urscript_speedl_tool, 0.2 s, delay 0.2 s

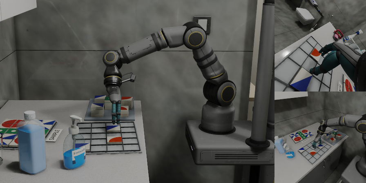R -70 504 1417, 0 100 0, 5 0 -100, 59, tips 13 3 105, 18 75 105, 3 75 105. Base. Camera 1490, 0 27 96, 100 -1 0

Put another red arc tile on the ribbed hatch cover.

speedl(in_tool([0.024, -0.236, -0.002, 0.04, 0.03, 0.12]), a=5)
rq_move(66)
set_thumb([0.000, 0.000, 0.000])
set_index([0.000, 0.000, 0.000])
set_middle([0.000, 0.000, 0.000])
set_base([0.000, 0.000, 0.00])
